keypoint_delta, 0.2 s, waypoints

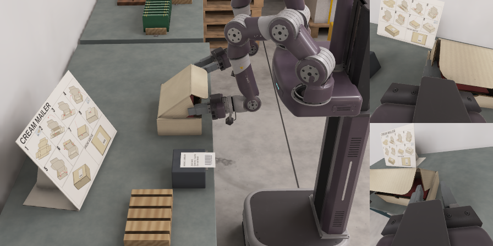R 32 968 1727, -92 26 -29, -30 2 95, 46. L -6 997 1464, -99 16 1, 1 -1 100, 2. Base. Camera 1103, -2 58 81, 100 3 0

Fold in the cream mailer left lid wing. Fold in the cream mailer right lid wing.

R486464560557515439507514444 L499500501501503494501503503 B500500500
